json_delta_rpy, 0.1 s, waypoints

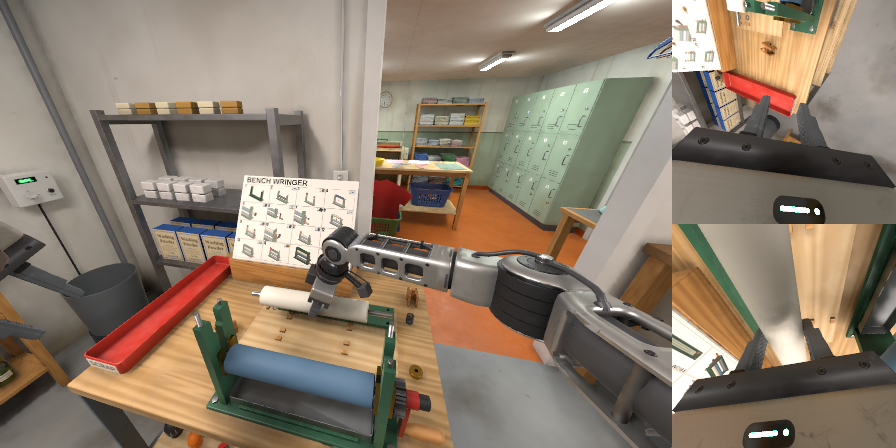R 565 38 121, 25 28 -93, -95 24 -18, 50. L 342 339 330, 48 0 -88, -83 32 -45, 38. Base. Head -1 25. Camera 133 -2 536, 91 -2 -42, -2 -100 0

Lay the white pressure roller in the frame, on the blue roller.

{"right": {"position": {"x": -50.1, "y": 2.0, "z": 113.2}, "rotation": {"roll": 0.3, "pitch": -1.0, "yaw": 0.3}, "grip": 0.36}, "left": {"position": {"x": -1.1, "y": 1.0, "z": 1.1}, "rotation": {"roll": 0.0, "pitch": -0.1, "yaw": 0.0}}, "head": {"pan": -0.4, "tilt": 0.0}}
